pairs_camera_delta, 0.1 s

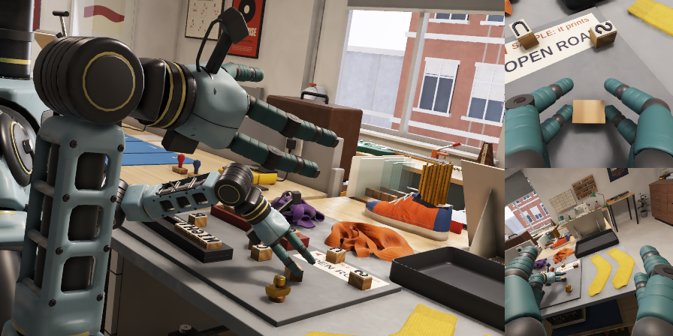R 28 -52 610, 71 8 69, 53 58 -62, 112, tips 19 -66 131, 19 66 131, -19 66 131, -19 -66 131. L 99 194 1210, 62 73 29, 21 21 -96, 34, tips 19 25 131, 19 -25 130, -19 -26 131, -19 27 131. Base. Camera 458, 13 -97 -19

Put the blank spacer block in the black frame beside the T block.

R: position x=+0 y=+0 z=+0 rotation rx=+0.0 ry=+0.0 rz=-0.1 | L: position x=+2 y=-18 z=-3 grip=-34 thumb thumb_x=+0 thumb_y=-23 thumb_z=-9 index index_x=+0 index_y=+34 index_z=-15 middle middle_x=+0 middle_y=+36 middle_z=-17 ring ring_x=+0 ring_y=-36 ring_z=-16 | base forward=+0 left=+0 turn_left=+0.0
